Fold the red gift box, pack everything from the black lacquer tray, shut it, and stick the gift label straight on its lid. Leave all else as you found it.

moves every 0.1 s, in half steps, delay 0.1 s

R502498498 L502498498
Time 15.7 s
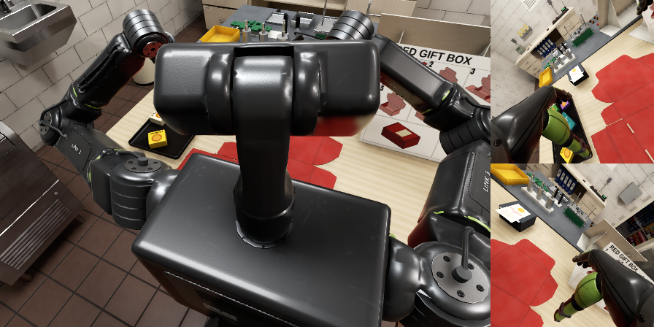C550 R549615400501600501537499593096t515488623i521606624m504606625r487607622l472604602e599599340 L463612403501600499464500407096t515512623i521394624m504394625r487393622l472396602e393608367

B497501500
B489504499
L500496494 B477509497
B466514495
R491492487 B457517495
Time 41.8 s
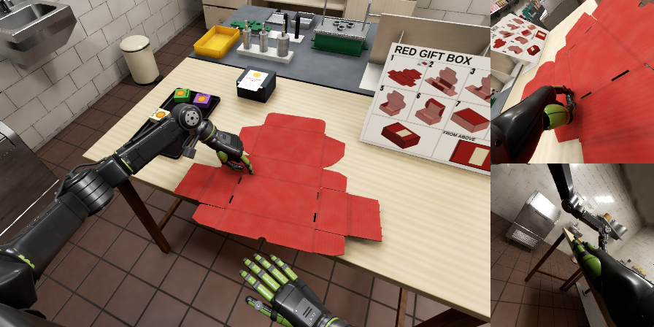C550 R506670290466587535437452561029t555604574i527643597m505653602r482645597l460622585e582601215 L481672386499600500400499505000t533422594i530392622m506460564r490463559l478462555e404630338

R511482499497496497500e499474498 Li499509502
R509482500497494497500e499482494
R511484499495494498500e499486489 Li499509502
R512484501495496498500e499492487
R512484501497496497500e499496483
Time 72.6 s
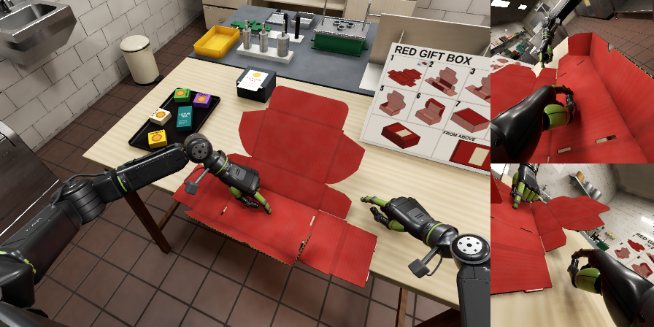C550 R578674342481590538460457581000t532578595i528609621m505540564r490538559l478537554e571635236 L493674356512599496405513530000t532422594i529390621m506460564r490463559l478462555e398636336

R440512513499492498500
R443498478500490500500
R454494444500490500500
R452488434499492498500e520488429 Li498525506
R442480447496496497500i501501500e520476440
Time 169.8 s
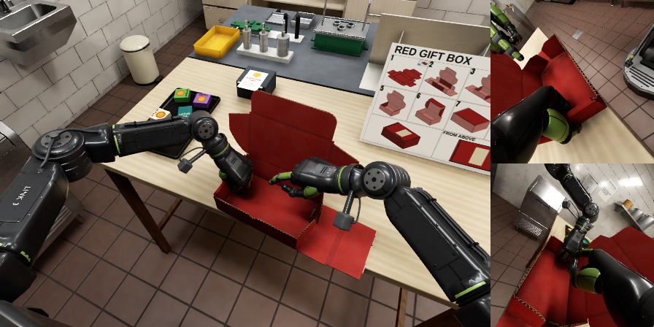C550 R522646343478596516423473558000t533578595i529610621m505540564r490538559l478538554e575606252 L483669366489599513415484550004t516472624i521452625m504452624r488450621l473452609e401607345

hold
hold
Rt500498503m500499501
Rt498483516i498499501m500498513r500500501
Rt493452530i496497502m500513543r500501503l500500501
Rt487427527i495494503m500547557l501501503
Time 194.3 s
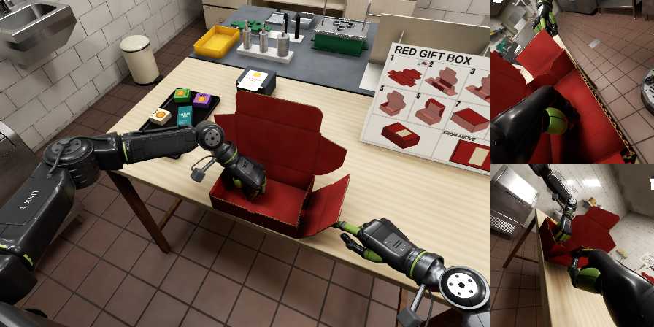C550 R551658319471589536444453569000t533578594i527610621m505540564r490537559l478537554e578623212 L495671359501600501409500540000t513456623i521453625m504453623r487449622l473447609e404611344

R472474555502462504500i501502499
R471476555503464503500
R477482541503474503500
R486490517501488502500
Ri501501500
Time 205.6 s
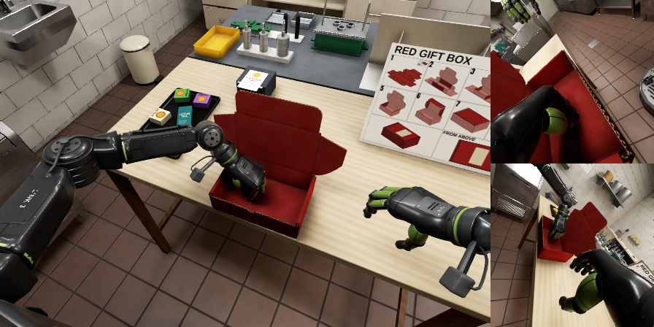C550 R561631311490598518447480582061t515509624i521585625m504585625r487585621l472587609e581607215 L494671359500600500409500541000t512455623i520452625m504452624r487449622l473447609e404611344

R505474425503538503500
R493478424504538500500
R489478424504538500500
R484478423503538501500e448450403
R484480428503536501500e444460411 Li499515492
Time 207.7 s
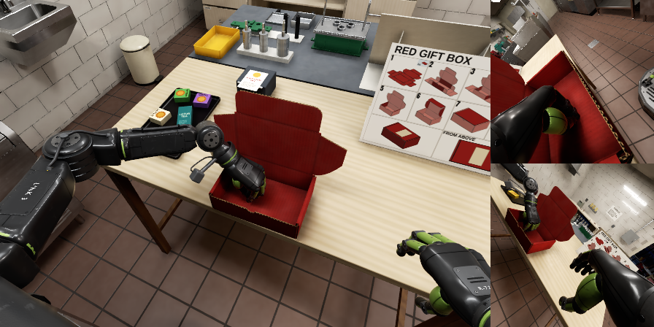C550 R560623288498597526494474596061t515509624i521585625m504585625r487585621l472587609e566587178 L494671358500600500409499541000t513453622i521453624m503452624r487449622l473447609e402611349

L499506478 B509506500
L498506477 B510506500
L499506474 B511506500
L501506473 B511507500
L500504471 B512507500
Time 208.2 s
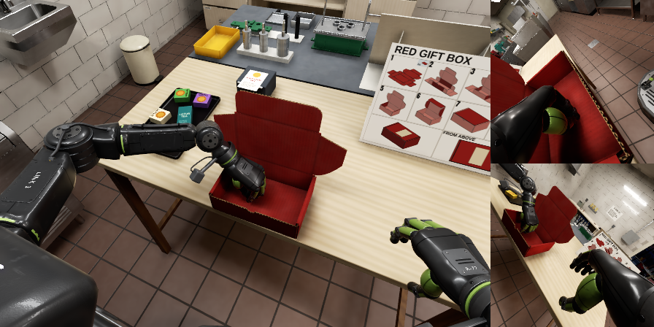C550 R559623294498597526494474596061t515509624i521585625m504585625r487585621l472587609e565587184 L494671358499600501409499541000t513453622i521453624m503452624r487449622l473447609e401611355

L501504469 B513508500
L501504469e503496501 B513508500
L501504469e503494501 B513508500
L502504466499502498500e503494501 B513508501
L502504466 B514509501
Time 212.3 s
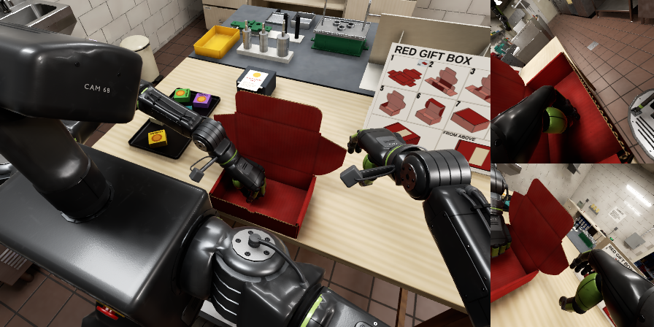C550 R553623345498597526494474596061t515509624i521585625m504585625r487585621l472587609e558587235 L494672359500600500409500541000t513449621i521454624m504450624r487449622l473447609e407607406

L500510544
L502510563
L502512572
L502512576
L501512574503498501500
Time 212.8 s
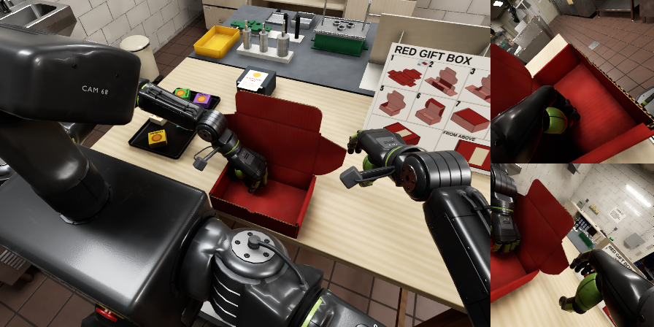C550 R553623345498597526494474596061t515509624i521585625m504585625r487585621l472587609e558587235 L495672369501600500409501542000t513449621i521454624m504450624r487449622l473447609e404606406

L502512572l499500500
L502512572
L501514570
L500512566
L497508552
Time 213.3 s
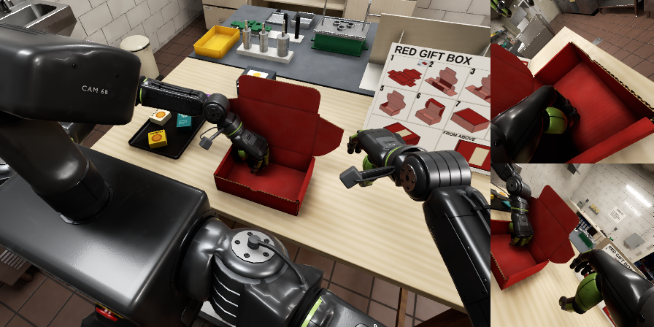C550 R553623345498597526494474596061t515509624i521585625m504585625r487585621l472587609e558587235 L497671386501600500409501542000t513449621i521454624m504450624r487449622l473447609e402608406

L497500537e503492501
L496482515e501484502
L496468500e499478503
L497472493e501484502
hold
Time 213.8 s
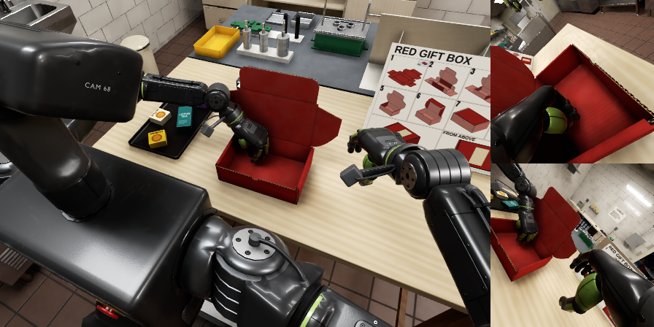C550 R553623346498597526494474596061t515509624i521585625m504585625r487585621l472587609e558587235 L497668393500600500409500541000t513449621i522454624m504449625r487449622l473447609e402606406

L499494498
hold
hold
L497498499
L496498500
hold
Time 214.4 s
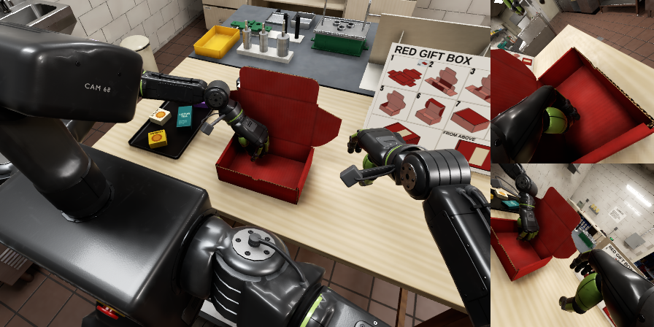C550 R553623346498597526494474596061t515509624i521585625m504585625r487585621l472587609e558587235 L498667392500600500409500541000t513449621i522454624m504449625r487449622l472447609e402606406

L496498500
hold
hold
hold
L496454495500492500500
L494410492500486500500
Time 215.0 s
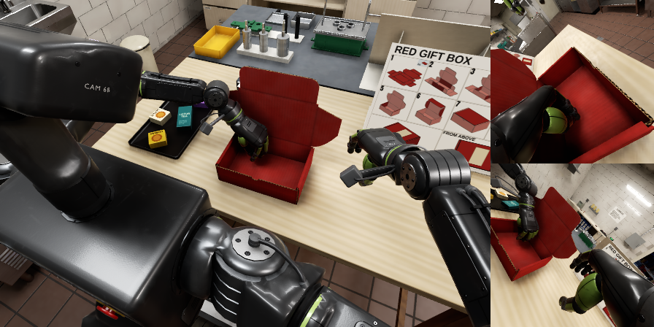C550 R553623346498597526494474596061t515509624i521585625m504585625r487585621l472587609e558587235 L497667392500600500409500541000t513449621i522454624m504449625r487449622l472447609e401606406

L491394491500484500500
L486404493500482500500e482438499
L469428499500476500500e463440497
L450456505498470501500
L432480509498466501500
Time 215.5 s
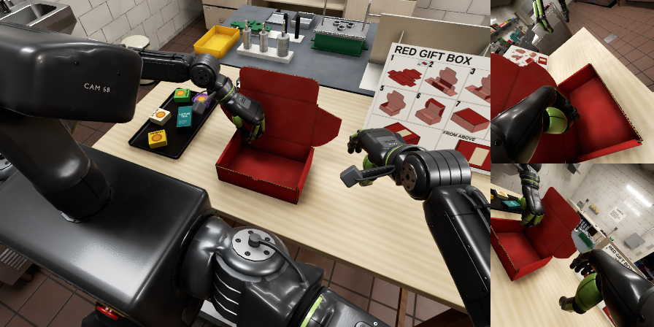C550 R553623345498597526494474596061t515509624i521585625m504585625r487585621l472587609e558587235 L494644391500600501403500525000t513449621i522454624m504449625r487449622l472447609e395590406

L421494514500462500500
L416498514500462500500
L418498513498462501500
L421498514498462501500
L421500521500462500500e426494472
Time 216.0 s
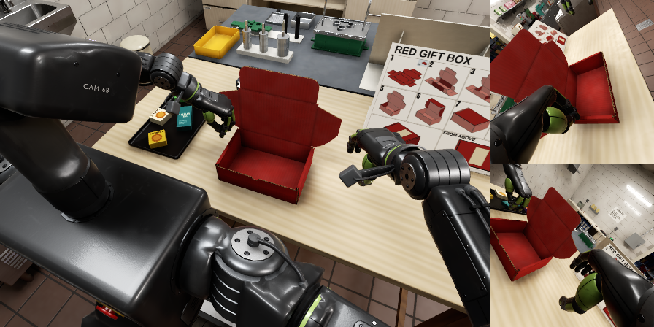C550 R552623346498597526494474596061t515509624i521585625m504585625r487585621l472587609e558587235 L473642395500600501400500491000t513449621i522454624m504449625r487449622l472447609e374586403

L419502530500464500500
L419502544498464501500
L419506559498464501500
L421508572501464502500
L420510581501464502500
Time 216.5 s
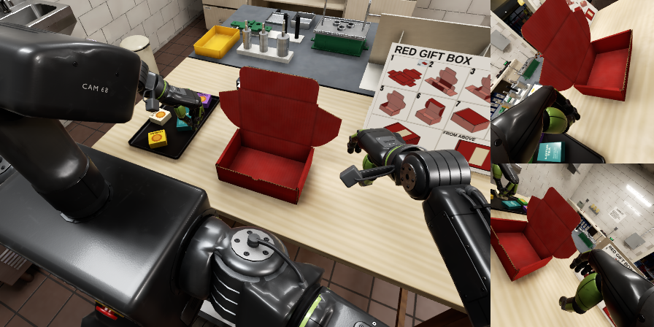C550 R553623345498597526494474596061t515509624i521585625m504585625r487585621l472587609e558587235 L452643405500600500410500457000t513449621i522454624m504449625r487449622l472447609e353588394

L421510587500466500500
L420508589500466500500e462510469
L422508589501464502500e471506476
L423508586501464502500e477502480
L421510587501464502500
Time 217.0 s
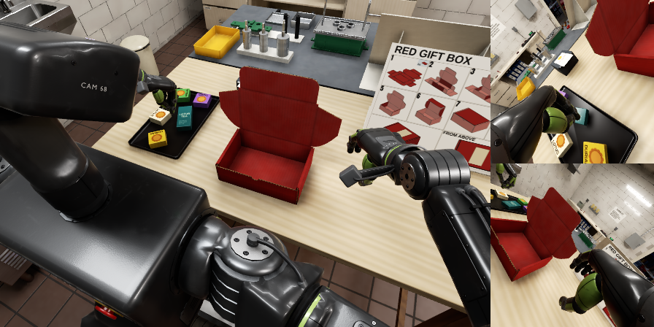C550 R552623346498597526494474596061t515509624i521585625m504585625r487585621l472587609e558587235 L431645429500600500429500430000t513449621i522454624m504449625r487449622l472447609e341592385

L422508589503464501500
L427508582503468501500
L453504550500480500500
L483500516
hold
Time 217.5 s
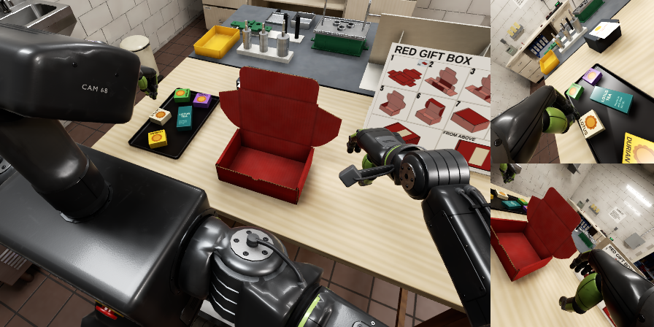C550 R552623346498597526494474596061t515509624i521585625m504585625r487585621l472587609e558588235 L412648450500600499452500412000t513449621i522454624m504449625r487449622l472447609e339593383

hold
hold
hold
L502498499
L504498498
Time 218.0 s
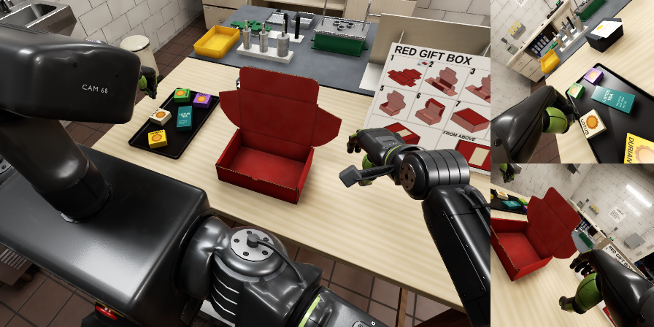C550 R552623346498597526494474596061t515509624i521585625m504585625r487585621l472587609e558588235 L412648450500600500452500412000t513449621i522454624m504449625r487449622l472447609e339593383

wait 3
Lt505482491i498509496
Lt503497499i501492503m500499500r501503497l501501500
Lt500524506i502468505m500479504r503514483l505509493
Lt501551505i504453503m499458503r503516461l510518475
Lt501561503i504452500m501450501r502508452l507514459
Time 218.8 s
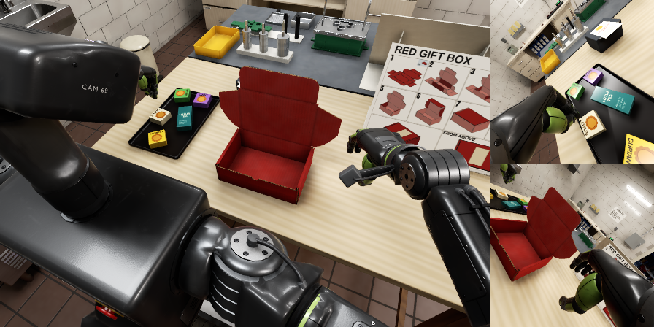C550 R552623346498597526494474596061t515509624i521585625m504585625r487585621l472587609e558588235 L413648450500600500452500412000t513449621i522447626m503446626r488454617l474450608e339593383

Lt502543498i500471497m503467498r500497464l501504460
Lt502522496i499486497
Lt501508498i499490497m502493498r499497496l499498492
Ll500500498
L498518501t500493501i500508500m500508499r500499499l500499498
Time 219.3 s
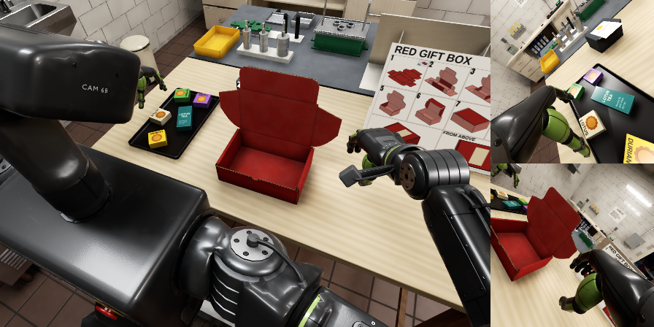C550 R552623346498597526494474596061t515509624i521585625m504585625r487585621l472587609e558588235 L413648450500600500452500412096t515511623i524398626m506397627r490460567l479462561e339593383

L498554501t500489501m500511499l500499498
L498578501t500490503i499505502m500505500r500500498
L498578501t500496500i500501500m500502500r500500499
L497570499t500491501i500504500m500504500r500500499l500500499e508512507
L499560498502502499500t501479500i500513500m500512499r500500497l500500498e509508509
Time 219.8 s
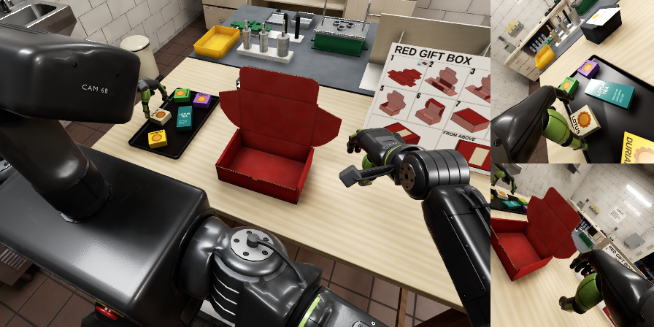C550 R552623346498597526494474596061t515509624i521585625m504585625r487585621l472587609e558588235 L413662450500600500452500412084t515502626i524402627m506403626r490460566l479461560e340597385

L499544498t501468498i499516499m500517498l501500497
Lt500507499i500496498m500497500r500500501l500500501
Lt499515498r500500502
L498506501t500521498i501488499m500488501l500500502
Lt500516497i500495499m500496500r500500501
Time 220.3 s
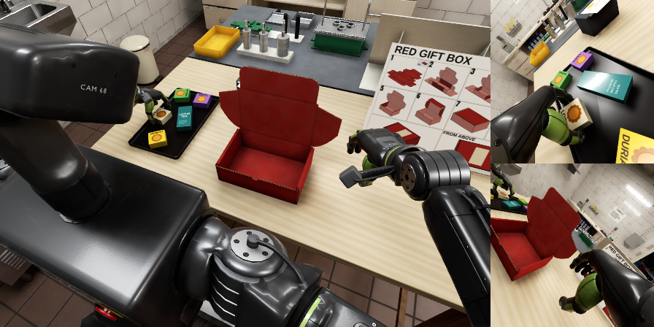C550 R552623345498597526494474596061t515509624i521585625m504585625r487585621l472587609e558587235 L413671450500600500452500412067t515492626i523410626m506409625r490460565l478461559e342598386

Lt500491500i500511500m500512500
Li500511500
Lt500485501i500512500
Lt500488500i500510500m500506500
Lt500489500i500505500m500505500
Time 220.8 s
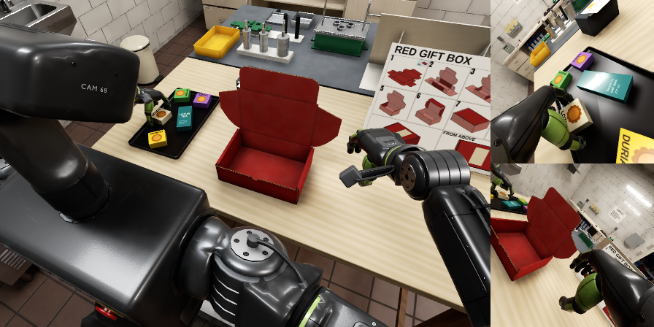C550 R552623345498597526494474596061t515509624i521585625m504585625r487585621l472587609e558587235 L413671450500600501452501412063t515495624i524416626m506418625r490460566l479461559e341598386

Lt500489500i500505500m500505500
Lt500497500m500502500
Lt501489499i500507499m500505499r500500498l500500498
Lt501482498i499510499m500508498r500500497l501500497
L498478501t501480498m500509498
L498432501t502478497i499511499m500510498r500500497l501499497
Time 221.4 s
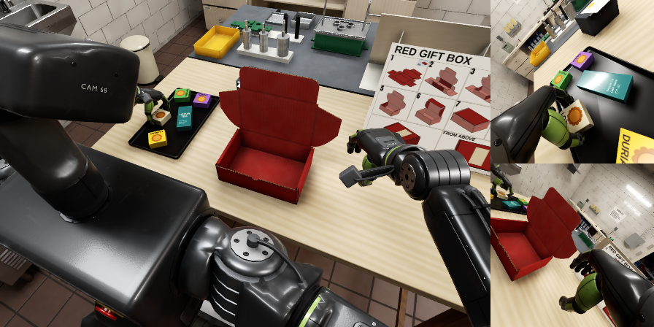C550 R552623345498597526494474596061t515509624i521585625m504585625r487585621l472587609e558587235 L413671450500600500452500412051t515489624i524422625m506422625r490460564l479461557e342598386

L507398497m500511498r500500497
L515396484l500500498
L532420463500498500500t501479497r500500497l500500498
L554448440
L573470420498496501500r500499497l500499498e519482518
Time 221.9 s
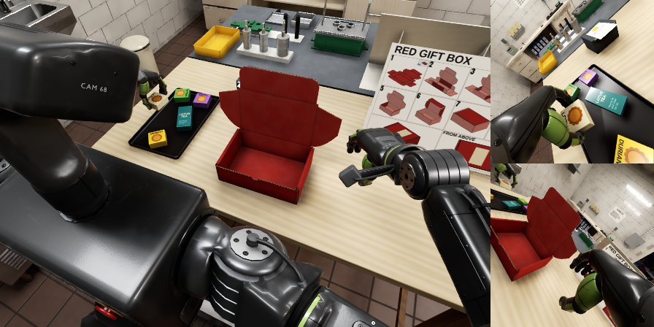C550 R552623346498597526494474596061t515509624i521585625m504585625r487585621l472587609e558587235 L417649445500600501453501412051t515488624i524422626m506423625r490460560l479460554e339594384

L582484410498496501500e536482530
L587488403498496501500e544480537
L587490403i499511498r499499498l500499498e562480544
L586490404500496500500e573476548
L584490404e589478550
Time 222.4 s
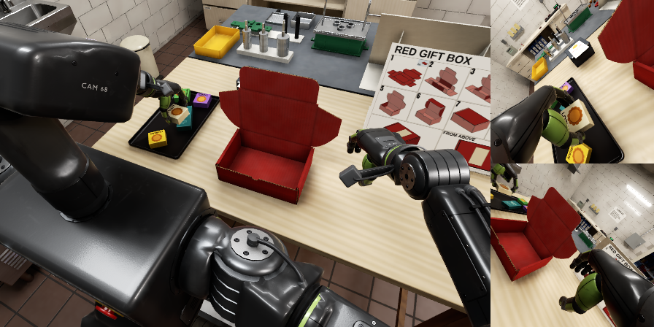C550 R552623346498597526494474596061t515509624i521585625m504585625r487585621l472587609e558587235 L440645420500600501455500410051t515488624i524423626m506423625r490459557l478459552e350589392

L587490407497496499500r500498499e608476549
L591494414497496499500e624478544
L598496426498496501500e636478537
L606498438
L613498448500498500500
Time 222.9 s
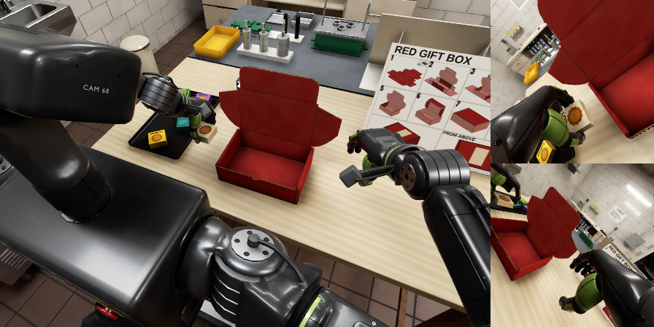C550 R553623346499597526494474596061t515509624i521585625m504585625r487585621l472587609e558588235 L465644398499600500459500409050t515488624i524423625m506423625r490457556l478459551e380583404

L616500456e642498497
L619500461e634500485
L619500463499498498500e630502471
L619500463
L619500463
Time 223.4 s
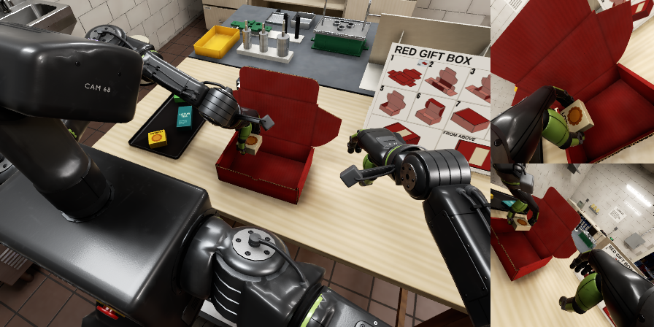C550 R553623346498597526494474596061t515509624i521585625m504585625r487585621l472587609e558587235 L498644386499600499461499408050t515488624i524423625m506423625r490457556l478459551e418583402

L606510467504500498500e601540456
L585528474e578570464
L552530485501500497500e548566476
L520516495e519530489
hold
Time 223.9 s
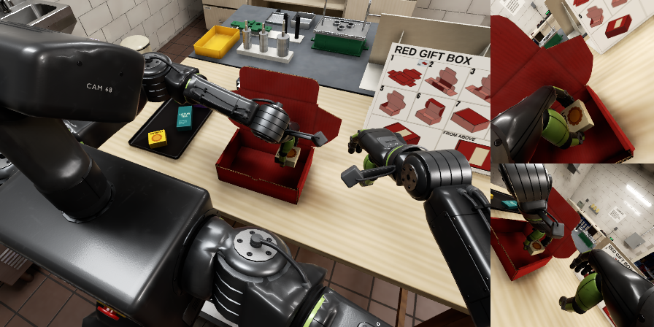C550 R553623346498597526494474596061t515509624i521585625m504585625r487585621l472587609e558587235 L521650379499600500461499408050t515488624i524423625m506423625r490457556l478459551e441594392

hold
L496498500
hold
hold
L496498500
